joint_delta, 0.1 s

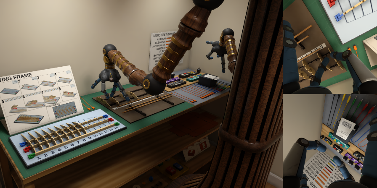R joints 45 -2 -3 125 0 -83 -110, 519 -622 1008, 49 -42 -77, 42 88 -22, 37, tips 0 -29 163, 146 0 157, 0 28 163, -146 0 158. L joints 30 20 -34 88 11 -105 -70, 665 285 857, 0 1 -100, -25 97 1, 11, tips 0 15 178, 144 0 160, 0 -16 179, -146 0 157. Torso joints 504. Base. Camera -478 1077 1483, 67 -62 -40, -66 -75 5

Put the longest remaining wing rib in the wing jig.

R500500500500500500500501i500500500m500500500r500500500 L480560490419538535415499t500500500i503500498m500501500r501500501 B500500500
